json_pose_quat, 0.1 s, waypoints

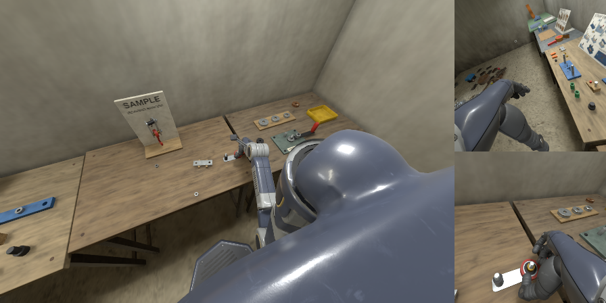R 453 -376 873, 38 26 -89, 55 -83 0, 27, tips 16 18 107, 16 76 107, 6 44 74, -10 40 66, -22 40 58. L 341 479 1214, 25 8 -97, -3 -100 -9, 96, tips 15 12 123, 21 -106 124, 4 -106 125, -13 -107 122, -28 -104 102. Base. Head -36 53. Camera 92 -43 1507, 49 -36 -80, -59 -81 0
{"right": {"position": [0.453, -0.376, 0.873], "rotation": [0.069, -0.930, -0.281, -0.225], "gripper": 0.027, "thumb": [0.016, 0.018, 0.107], "index": [0.016, 0.076, 0.107], "middle": [0.006, 0.044, 0.074], "ring": [-0.010, 0.040, 0.066], "little": [-0.022, 0.040, 0.058]}, "left": {"position": [0.341, 0.479, 1.214], "rotation": [0.042, -0.991, 0.018, -0.125], "gripper": 0.096, "thumb": [0.015, 0.012, 0.123], "index": [0.021, -0.106, 0.124], "middle": [0.004, -0.106, 0.125], "ring": [-0.013, -0.107, 0.122], "little": [-0.028, -0.104, 0.102]}, "base": [0.000, 0.000, 0.000], "head": [-0.635, 0.920]}

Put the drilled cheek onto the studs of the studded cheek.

{"right": {"position": [0.477, -0.305, 0.881], "rotation": [0.051, -0.920, -0.371, -0.120], "gripper": 0.026, "ring": [-0.010, 0.040, 0.065], "little": [-0.021, 0.039, 0.059]}, "left": {"position": [0.341, 0.480, 1.214], "rotation": [0.043, -0.991, 0.025, -0.125]}, "head": [-0.630, 0.920]}
